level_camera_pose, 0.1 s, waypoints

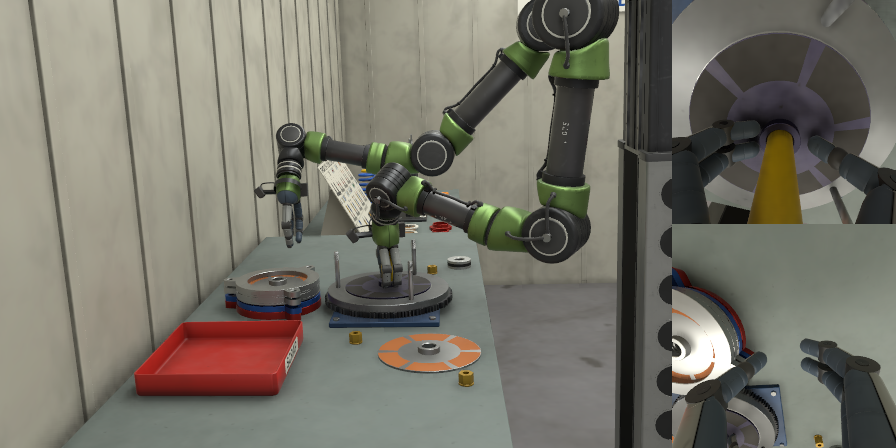R -130 407 1819, -1 100 -4, 13 4 99, 36, tips 0 -28 146, 12 26 147, -12 26 147. L 84 474 1616, 0 100 0, -13 0 99, 46, tips 0 32 130, 12 -31 131, -12 -31 131. Base. Camera 519, -1 20 98, 100 6 0
R468602705499600496513504599036t500500500i500500500m500500500 L521618654500600500487500599046t500500500i500500500m500500500 B500500500

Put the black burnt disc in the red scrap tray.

R468602705499600497514503599037i500501500m500501500 L521620654499600500488500599046
